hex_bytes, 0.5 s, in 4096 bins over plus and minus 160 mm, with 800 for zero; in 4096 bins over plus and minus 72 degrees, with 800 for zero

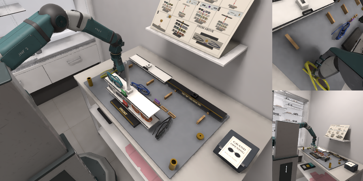R -164 667 837, -50 80 34, 54 59 -61, 3, tips 15 36 124, 21 54 125, 4 55 125. Base. Camera 712, -2 71 70, 100 3 0

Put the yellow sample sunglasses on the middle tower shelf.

7B47356BA80180F81EFFF80080C7FE8047E97FA7FF7E67F3800800800
